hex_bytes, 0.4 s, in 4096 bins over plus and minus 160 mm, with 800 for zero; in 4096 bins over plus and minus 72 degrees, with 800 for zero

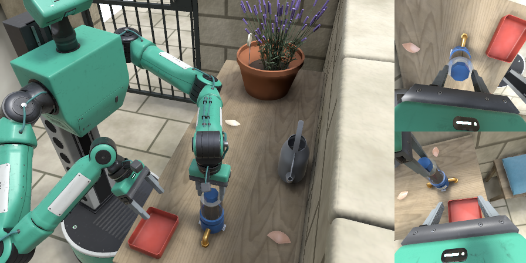R -171 786 583, 54 81 -21, -35 0 -94, 85. L 1 805 623, 1 100 1, -95 1 30, 57. Camera 974, -3 66 75, 100 5 0

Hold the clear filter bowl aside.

7FF80080080080080039F7FE7F6809807803C5D7AF
